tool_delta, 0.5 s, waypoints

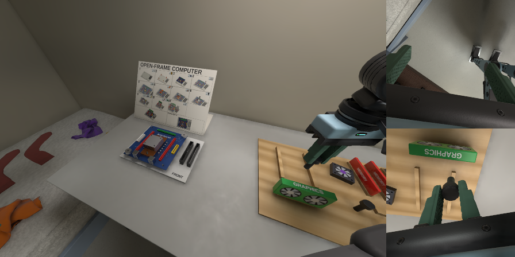R 314 273 197, 0 100 0, -100 0 1, 23. L -491 341 55, 0 100 -1, 99 0 17, 110. Base. Camera 444, 0 66 75, 100 0 0

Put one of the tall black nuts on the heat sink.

R476702490500500451496 L500500500 B500500500
